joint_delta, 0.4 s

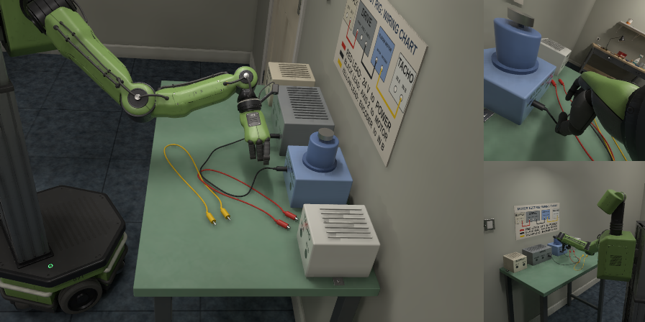R joints 28 54 70 -99 94, 435 -686 74, 10 -22 -97, -46 -87 15, 17, tips 16 25 106, 17 70 108, 7 44 74, -10 40 66. Torso joints 631. Base. Camera -262 -1481 857, 49 63 -60, 82 -56 9

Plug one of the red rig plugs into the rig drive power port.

R492504516480500501t501500500i500500499m500500500r500501499 B500500500
